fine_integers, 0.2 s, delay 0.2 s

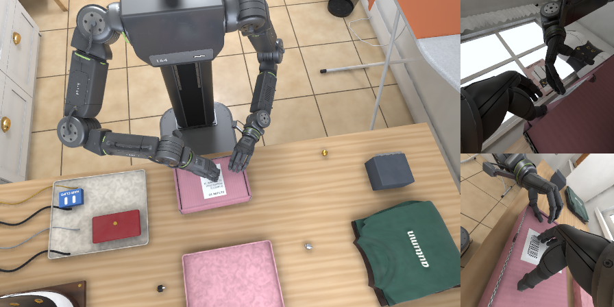R 429 10 91, 1 -10 -99, 24 97 -9, 81, tips 13 -11 103, 18 89 104, 5 89 106, -11 90 102, -23 87 86. L 434 114 93, 72 -48 -51, -42 28 -86, 17, tips 14 -26 104, 18 -56 105, 3 -55 105, -10 -56 102, -23 -58 92. Base. Camera 744 31 1035, -36 8 -93, 16 99 2
42925,998,9078,3771,30913,-1529,8060,1271,-1079,10301,1750,8888,10423,469,8863,10560,-1069,9024,10208,-2348,8696,8628,43375,11408,9325,-11237,21035,-11977,1681,1365,-2605,10358,1802,-5571,10538,333,-5522,10487,-1030,-5613,10231,-2323,-5750,9188,0,0,0

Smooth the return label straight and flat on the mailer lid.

40979,-282,8467,3734,30950,-1584,8060,1267,-1090,10297,1755,8902,10418,369,8963,10560,-1073,9020,10211,-2385,8801,8557,43395,11400,9097,-11255,21028,-11951,3221,965,-1105,10558,1805,-5570,10536,329,-5516,10460,-1027,-5618,10228,-2335,-5736,9191,0,-1,-1
